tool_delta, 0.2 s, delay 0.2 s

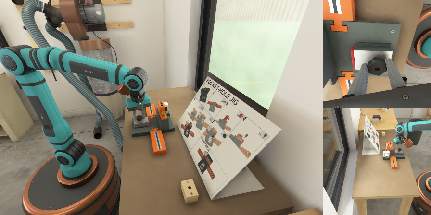R -134 439 661, -8 98 16, -90 0 -44, 35. Camera 512, -2 50 86, 100 4 0

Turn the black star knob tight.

R499501500520500613466
